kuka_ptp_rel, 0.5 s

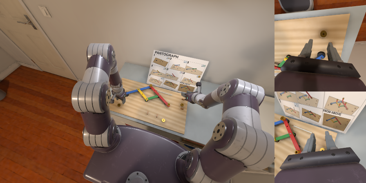R joints 10 28 54 79 -58 -32 -157, 548 -175 123, 61 35 -71, 49 -87 0, 34. L joints 17 25 46 99 2 9 -33, 357 278 78, 0 0 -100, 26 97 0, 50. Torso joints 757. Base. Head 19 57. Camera 9 23 840, 51 18 -84, 33 -95 0

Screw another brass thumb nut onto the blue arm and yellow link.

L: PTP_REL {A1 3.57, A2 -1.26, A3 1.26, A4 1.85, A5 -0.59, A6 -1.71, A7 9.35}
